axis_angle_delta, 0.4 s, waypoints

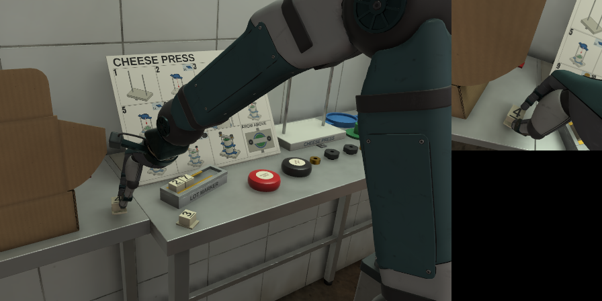R 168 -522 42, 35 -12 -93, -31 -95 0, 11, tips 15 26 124, 15 61 125, 6 44 63. Base. Camera 400 103 430, -55 -73 -40, -81 59 5

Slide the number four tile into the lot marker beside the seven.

position: -7.5 4.8 2.0; rotation: 0.08 0.31 -0.95 6.3; gripper: 0.0; thumb: 0.1 0.5 -0.1; index: 0.1 -0.5 -0.1; middle: 0.0 0.0 0.2
